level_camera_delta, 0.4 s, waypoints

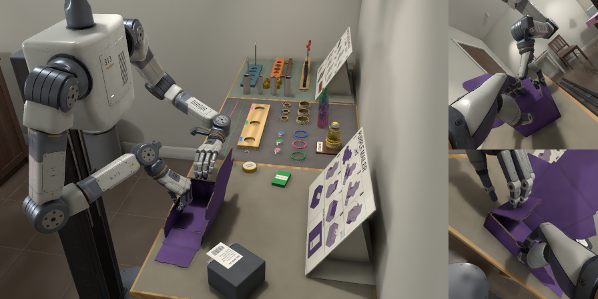R -178 895 1107, -6 100 1, 99 6 -9, 0, tips 14 38 123, 17 51 124, 5 49 122, -12 46 120, -28 51 109. L -107 855 1207, -13 77 -62, 29 63 72, 49, tips 15 -14 125, 21 -77 125, 4 -79 125, -12 -80 122, -27 -82 110. Base. Camera 1765, -2 53 85, 100 3 0

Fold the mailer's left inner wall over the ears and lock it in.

R500505500500500500500t502521492i503485493m500496498r500499500l500500500 L493521481517498495502t500500500i500496501m500500500r500500500l500500500 B500500500
